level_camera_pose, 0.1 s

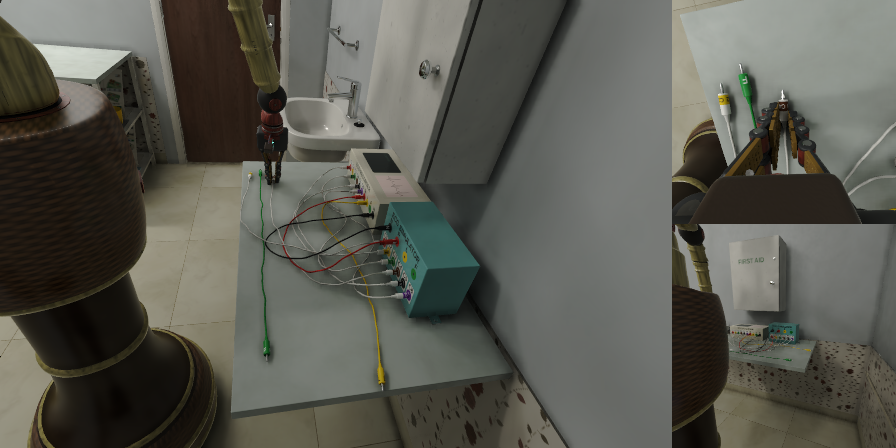R -147 582 1011, 0 99 14, 100 0 5, 10. Base. Camera 604, 7 60 80, 99 -11 0
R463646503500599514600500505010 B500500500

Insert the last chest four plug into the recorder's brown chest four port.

R464643502500599514600500504000
